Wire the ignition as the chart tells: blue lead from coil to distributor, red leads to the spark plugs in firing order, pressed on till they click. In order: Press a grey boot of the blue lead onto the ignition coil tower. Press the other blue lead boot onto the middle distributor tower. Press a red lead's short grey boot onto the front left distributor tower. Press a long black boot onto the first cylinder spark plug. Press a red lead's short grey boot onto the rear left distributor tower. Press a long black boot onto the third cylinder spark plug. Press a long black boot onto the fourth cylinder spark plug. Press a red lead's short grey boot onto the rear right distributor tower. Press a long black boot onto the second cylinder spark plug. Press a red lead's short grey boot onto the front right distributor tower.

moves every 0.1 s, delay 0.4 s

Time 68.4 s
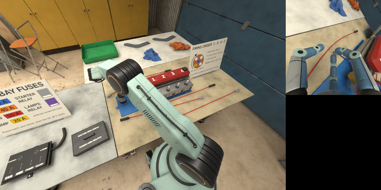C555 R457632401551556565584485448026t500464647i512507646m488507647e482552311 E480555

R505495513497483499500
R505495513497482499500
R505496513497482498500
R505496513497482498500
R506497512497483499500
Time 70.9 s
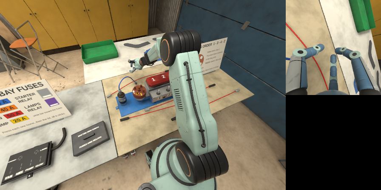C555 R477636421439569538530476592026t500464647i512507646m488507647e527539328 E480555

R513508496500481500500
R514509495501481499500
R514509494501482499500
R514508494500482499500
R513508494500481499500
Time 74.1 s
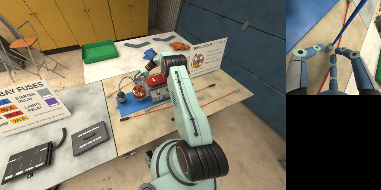C555 R481659406434573482449475582026t500464647i512507646m488507647e531569343 E480555

R500500500
hold
Rt500510500i491494496m508495497
Rt500513502i486492492m514492492
Rt500522496
Rt500523493i490494493
Rt500526490i491495494
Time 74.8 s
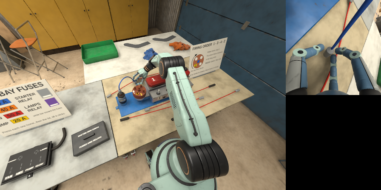C555 R479661406434573481449475582026t500464647i512507646m488507647e530570343 E480555

Ri487490490
Ri486487489m513488489
Rt500519492m514486488
Ri487486489
Rt500520492
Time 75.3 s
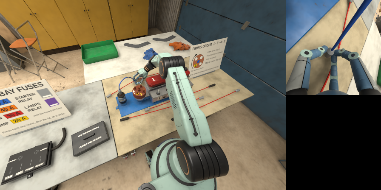C555 R479661406434573481449475582012t500477648i506507644m494508645e530570343 E480555

Rm514487489
hold
hold
R499490498
R498478496500501501500
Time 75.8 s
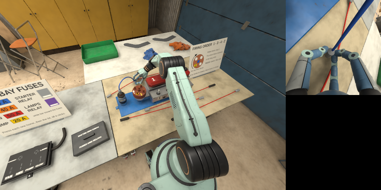C555 R479661406434573481449475582011t500476648i505507644m494507644e530570343 E480555

R498469493499502501500
R500465490498503501500
R502461484496506502500
R505458479495509503500
R508459476494511504500
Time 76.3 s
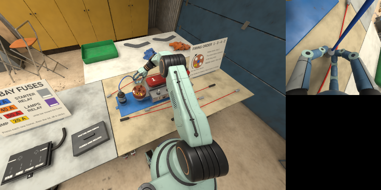C555 R479655404434573482450475583011t500476648i505507644m494507644e530562341 E480555

R512461473493512505500
R516465471493512505500
R519467469493512505500
R522471468493512506500
R525475466493512506500
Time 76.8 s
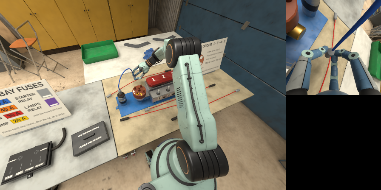C555 R481633394427568488466480592011t500476648i505507644m494507644e534538329 E480555

R526480465493512506500
R526485465493512506500
R523490467494511505500
R519494471495509504500
R515497476495507504500
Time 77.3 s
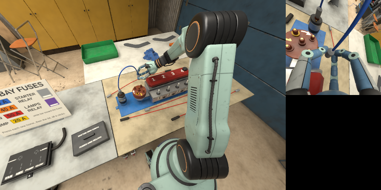C555 R493616376419559499491489599011t500476649i505507644m494507644e542519311 E480555

R512498482496506503500
R507499490
hold
hold
hold
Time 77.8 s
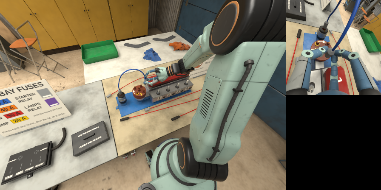C555 R504612359415551511512500599011t500476649i505507644m494507644e547511299 E480555

hold
hold
R488505501498503499500
R475510502496506498500
R469512502496507497500
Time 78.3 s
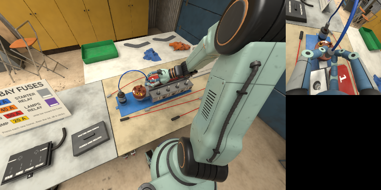C555 R505611359415551511513500599011t500476649i505507644m494507644e547511299 E480555

R471512502496507497500
R483510501497505498500
R495508500499504499500
R500508500
R500508499500502500500
